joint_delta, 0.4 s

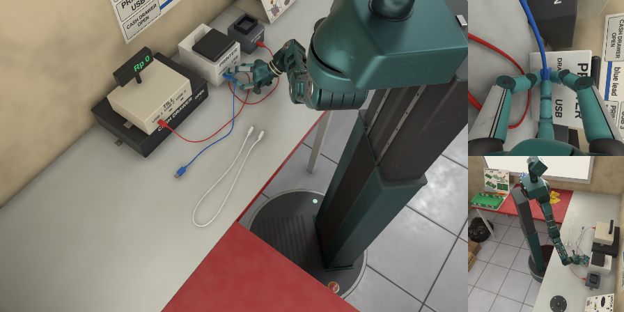R joints 94 32 42 44 -92 -61, 261 -477 841, 92 -30 -24, 0 -63 78, 3, tips 0 -14 152, 12 7 152, 0 0 147. Torso joints 689. Base. Camera 305 487 1918, -2 -50 -87, -100 9 -3

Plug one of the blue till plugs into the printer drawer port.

R486504496499511513508t500520489i474484482m516491487 B500500500
